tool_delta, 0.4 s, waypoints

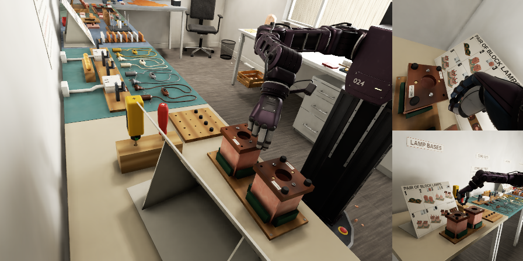R 202 341 454, 1 100 1, -41 1 -91, 9, tips 13 27 105, 20 48 105, 6 49 105, -8 35 47, -18 35 43. Base. Camera 519, 6 57 82, 99 -10 0

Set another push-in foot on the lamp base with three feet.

R515523524499500500491t501510497i499495498m500495498r500500500l500500500 B500500500
